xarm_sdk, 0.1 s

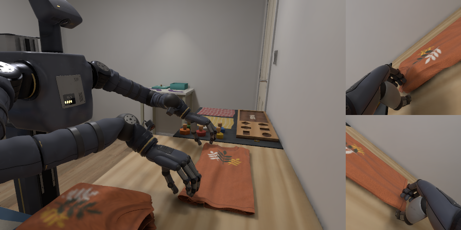R 595 -160 30, 28 0 -96, 96 0 28, 34, tips 15 22 125, 21 71 125, 4 71 125, -12 72 122, -28 74 109. L 594 211 30, 28 0 -96, -96 0 -28, 34, tips 14 -22 125, 21 -71 125, 4 -71 125, -12 -72 122, -28 -74 110. Base. Camera 715 -663 355, -28 93 -24, 96 29 1
right.set_servo_cartesian([594.7, -159.6, 30.3, 163.5, -0.2, 90.1])
right.set_gripper_position(301)
right.move_thumb(15.1, 22.5, 124.7)
right.move_index(21.0, 71.5, 125.4)
right.move_middle(3.9, 71.5, 125.4)
right.move_ring(-12.5, 71.9, 121.8)
right.move_little(-27.7, 73.9, 109.5)
left.set_servo_cartesian([594.1, 211.4, 30.0, -163.6, 0.1, -90.0])
left.set_gripper_position(299)
left.move_thumb(14.5, -22.3, 124.7)
left.move_index(21.0, -71.0, 125.4)
left.move_middle(4.0, -71.1, 125.4)
left.move_ring(-12.4, -72.2, 121.6)
left.move_little(-27.6, -73.7, 109.6)
base.move(0.0, 0.0, 0.0)

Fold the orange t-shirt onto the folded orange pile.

right.set_servo_cartesian([591.3, -159.6, 31.1, 165.1, -0.2, 90.1])
right.set_gripper_position(380)
right.move_thumb(15.1, 18.1, 124.7)
right.move_index(20.9, 74.5, 125.3)
right.move_middle(3.9, 74.7, 125.3)
right.move_ring(-12.5, 75.1, 121.8)
right.move_little(-27.7, 77.0, 109.5)
left.set_servo_cartesian([590.4, 211.0, 30.7, -165.2, 0.2, -90.0])
left.set_gripper_position(375)
left.move_thumb(14.5, -19.3, 124.7)
left.move_index(21.0, -75.4, 125.4)
left.move_middle(4.0, -74.4, 125.4)
left.move_ring(-12.4, -76.0, 121.6)
left.move_little(-27.6, -76.8, 109.6)
base.move(-0.1, 0.0, 0.0)
